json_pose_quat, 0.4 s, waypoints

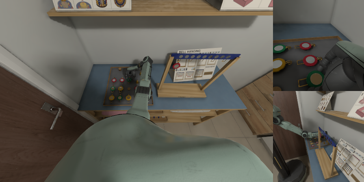R 693 -151 835, -26 37 -89, 81 58 0, 28, tips 20 22 149, 20 86 150, 8 53 86, -14 48 76. Base. Camera 97 -23 1549, 51 -18 -84, -33 -94 0
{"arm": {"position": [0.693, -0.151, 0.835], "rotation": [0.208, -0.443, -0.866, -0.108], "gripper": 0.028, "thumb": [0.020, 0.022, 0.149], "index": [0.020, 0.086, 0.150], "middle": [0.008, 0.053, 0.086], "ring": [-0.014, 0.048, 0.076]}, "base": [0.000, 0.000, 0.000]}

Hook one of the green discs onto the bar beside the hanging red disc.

{"arm": {"position": [0.671, -0.137, 0.861], "rotation": [0.165, -0.439, -0.877, -0.103], "gripper": 0.013, "thumb": [0.021, 0.035, 0.147], "index": [0.021, 0.075, 0.148], "middle": [0.008, 0.053, 0.080], "ring": [-0.014, 0.049, 0.072]}}
